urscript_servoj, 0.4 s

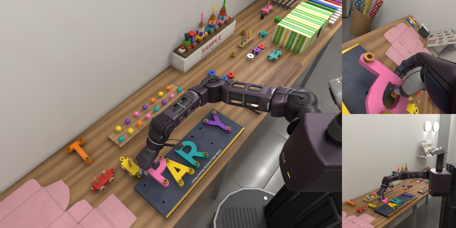R joints 75 33 -75 86 76 -59 0, 576 -41 110, 0 0 -100, 64 77 0, 17, tips 12 22 105, 20 52 106, 5 53 105, -9 36 47, -18 35 42. Torso joints 646. Base. Camera 489 378 994, 1 -61 -79, -100 -1 -1
servoj([1.3010, 0.5725, -1.3069, 1.4999, 1.3293, -1.0219, 0.0059])
rq_move(200)
set_thumb([0.012, 0.022, 0.105])
set_index([0.020, 0.052, 0.106])
set_middle([0.005, 0.053, 0.105])
set_ring([-0.009, 0.036, 0.047])
set_little([-0.018, 0.035, 0.042])
set_torso([0.646])
set_base([0.000, 0.000, 0.0000])

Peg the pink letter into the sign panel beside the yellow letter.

servoj([1.2422, 0.4557, -1.3424, 1.4194, 1.2125, -0.9599, 0.0788])
rq_move(247)
set_thumb([0.014, 0.037, 0.101])
set_index([0.019, 0.044, 0.103])
set_middle([0.005, 0.048, 0.103])
set_ring([-0.009, 0.036, 0.046])
set_base([0.000, 0.000, -0.0003])
